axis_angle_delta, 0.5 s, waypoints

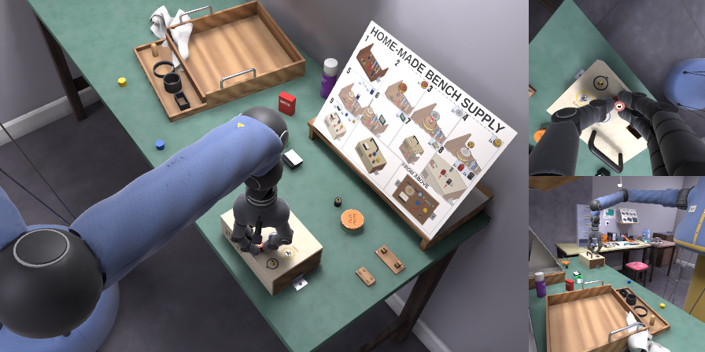R 732 -405 101, -1 -1 -100, -92 38 1, 4, tips 0 -14 176, 15 11 178, -15 13 178. Base. Camera 608 -993 1159, 13 58 -80, 98 -22 0

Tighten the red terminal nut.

position: -0.1 -0.1 0.0; rotation: -0.01 0.00 -1.00 55.5; gripper: 0.0; thumb: 0.0 0.7 -0.3; index: 0.0 -0.5 -0.2; middle: 0.0 -0.8 -0.3
base: 0.0 0.0 0.0
